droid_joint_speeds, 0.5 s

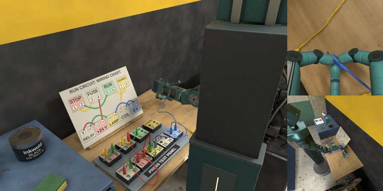R joints -76 28 61 -68 -66 -98, 361 476 42, 49 10 -87, -85 -17 -50, 10, tips 0 -12 134, 13 7 136, -12 7 136. Torso joints 715. Base. Camera -763 -89 757, 73 48 -48, 53 -85 -4

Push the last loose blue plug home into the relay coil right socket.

[0.00, 0.00, -0.03, -0.01, 0.01, 0.03, 1.00, 0.000, 0.000, 0.000, -0.002, 0.000, 0.000, 0.002, 0.000, 0.000, 0.050, 0.000, 0.000, 0.000]
